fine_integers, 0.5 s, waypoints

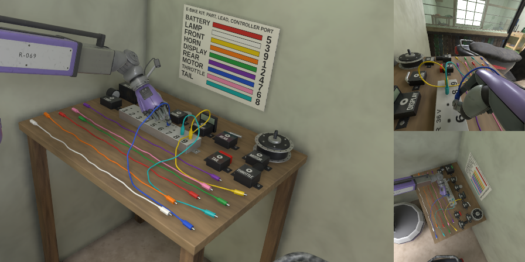R 673 -5 81, 49 -19 -85, -37 -93 0, 0, tips 15 40 121, 16 63 122, 7 33 70, -8 28 65, -17 31 57. Base. Camera -42 -892 663, 61 63 -48, 75 -66 9
67341,-516,8091,28789,-5563,8132,0,1500,3987,12127,1576,6312,12237,672,3259,6975,-796,2840,6475,-1664,3088,5651,0,0,0

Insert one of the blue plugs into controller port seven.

68157,-753,7682,28942,-5611,7845,0,1673,5456,11648,1764,4993,11933,664,3223,7015,-819,2849,6295,-1597,3096,5737,-2,19,0
